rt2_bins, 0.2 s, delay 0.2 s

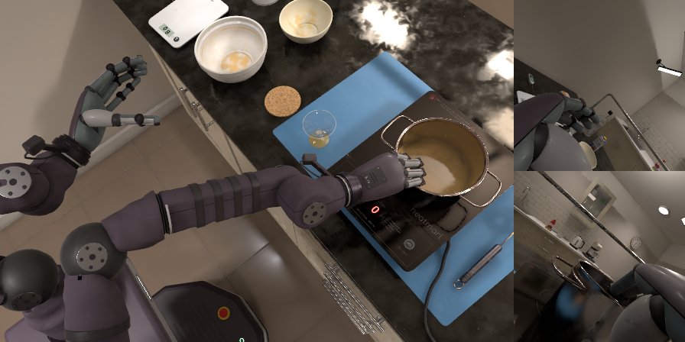R 779 -83 124, 55 -16 -82, 79 -22 57, 17, tips 15 22 140, 21 52 141, 4 56 141, -12 56 136, -28 66 121. L 462 264 364, 96 -29 -4, -29 -96 -2, 114, tips 15 24 137, 21 -109 141, 4 -109 141, -13 -110 136, -28 -111 118. Camera 439 -222 895, 14 40 -91, 79 -59 -14

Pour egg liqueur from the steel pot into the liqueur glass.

0 128 128 128 128 128 128 231 128 126 128 128 130 128 128 125 128 128 126 128 128 128 128 128 128 128 128 128 128 0 128 128 128 128 128 128 128 128 128 128 128 128 128 128 128
